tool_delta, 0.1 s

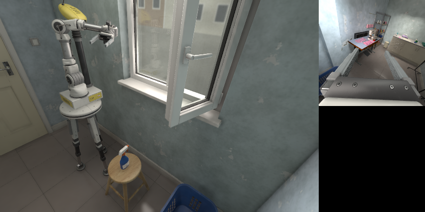R -355 182 932, -12 18 -98, -99 -12 9, 80. Camera 1616, 3 55 84, 100 -6 0

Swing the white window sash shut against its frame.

R522503496
